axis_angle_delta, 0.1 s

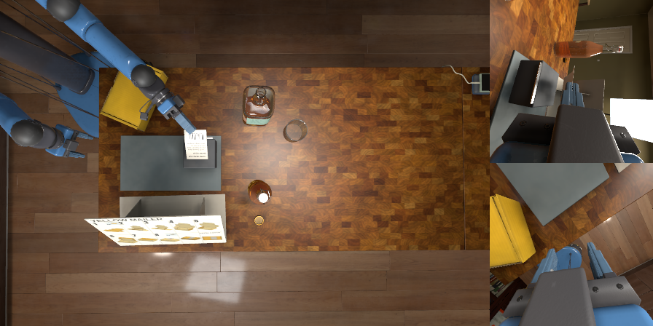R 456 -233 121, 21 0 -98, 4 -100 0, 60. L 787 -14 174, 89 -37 -26, 15 -31 94, 0. Base. Camera 1002 -57 1175, 0 2 -100, 90 44 1

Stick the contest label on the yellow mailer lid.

right position: 0.0 0.0 0.0
left position: 0.0 0.1 0.4; rotation: -0.62 -0.78 -0.08 0.1; gripper: 0.0
base: 0.0 0.0 0.0
